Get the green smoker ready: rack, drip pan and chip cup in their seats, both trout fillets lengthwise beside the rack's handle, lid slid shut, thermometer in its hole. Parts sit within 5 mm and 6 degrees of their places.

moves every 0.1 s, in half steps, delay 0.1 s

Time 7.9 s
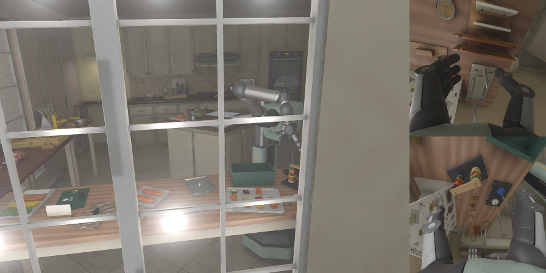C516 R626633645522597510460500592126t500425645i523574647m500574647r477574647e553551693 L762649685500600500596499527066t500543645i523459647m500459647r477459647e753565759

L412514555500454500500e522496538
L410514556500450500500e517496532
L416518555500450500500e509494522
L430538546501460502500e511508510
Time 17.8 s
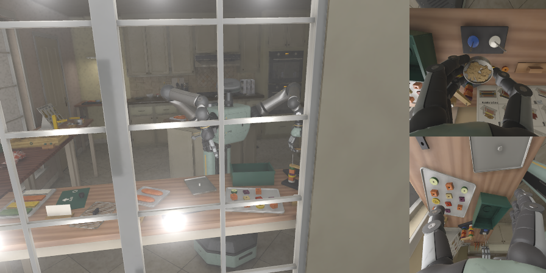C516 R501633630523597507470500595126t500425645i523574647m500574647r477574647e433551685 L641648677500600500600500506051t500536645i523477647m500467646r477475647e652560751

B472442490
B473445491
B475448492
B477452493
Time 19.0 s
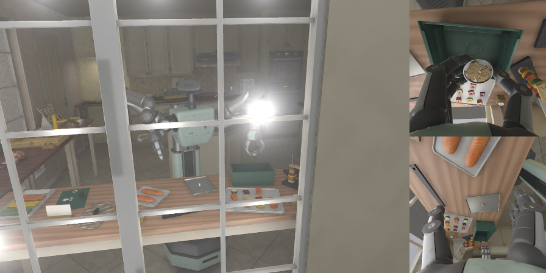C516 R428633627524597506476500597126t500425645i523574647m500574647r477574647e365551686 L571648666500600500600500500051t500536645i523477647m500467646r477475647e587560738

hold
hold
L500512500500500500500
L494528499502500499500
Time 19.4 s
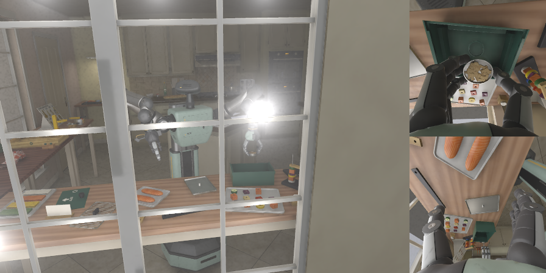C516 R426633627523597506476500597126t500425645i523574647m500574647r477574647e363551686 L569648665500600500600500500051t500536645i523477647m500467646r477475647e585560738

L489544497504500495500
L487558494506500494500
L489574493504500495500
L492582495502500496500
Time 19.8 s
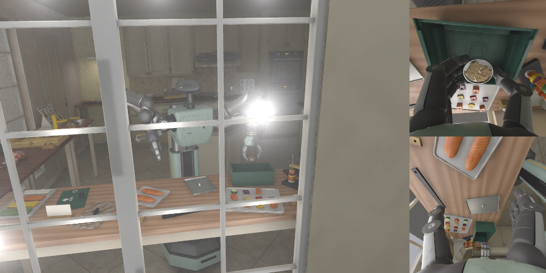C516 R426633627523597506476500597126t500425645i523574647m500574647r477574647e363551686 L567658664503600503600497500051t500536645i523477647m500467646r477475647e584564732

L497578499e500536467
L499566503
L500548504500500500500
L500532504
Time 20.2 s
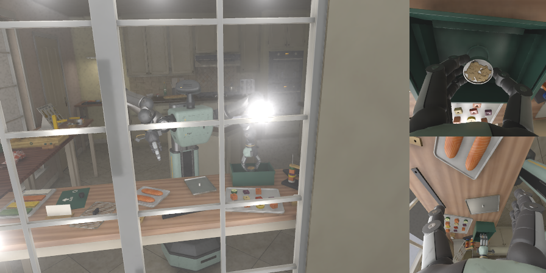C516 R426633626523597506476500597126t500425645i523574647m500574647r477574647e363551686 L566675663505600504600495500051t500536645i523477647m500467646r477475647e585572725

L499516503
L501506502
hold
hold
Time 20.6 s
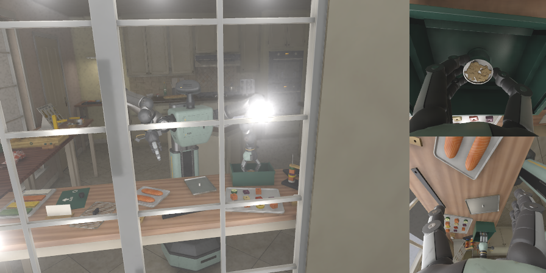C516 R426633627523597506476500597126t500425645i523574647m500574647r477574647e363551686 L566680663505600505600495500051t500536645i523477647m500467646r477475647e586575724

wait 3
L499496503
hold
hold
L499498503
hold
L499500503
L502512503498500501500e509518499
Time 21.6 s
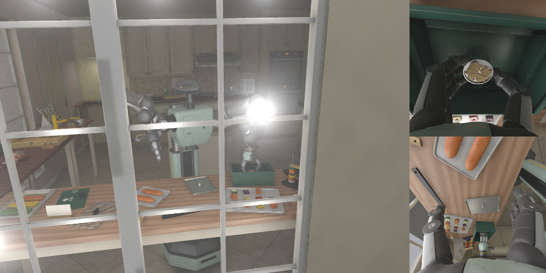C516 R426633627523597506476500597126t500425645i523574647m500574647r477574647e363551686 L566680663505600505600495500051t500536645i523477647m500467646r477475647e585575724

L505524504498500504500e520536502
L508530505499500506500
L507530503499500506500
L502526503
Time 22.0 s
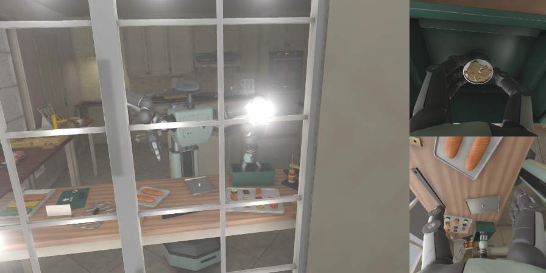C516 R426633627523597506476500597126t500425645i523574647m500574647r477574647e363551686 L567684663502600504600498500051t500536645i523477647m500467646r477475647e589580724

L499520503
hold
hold
hold
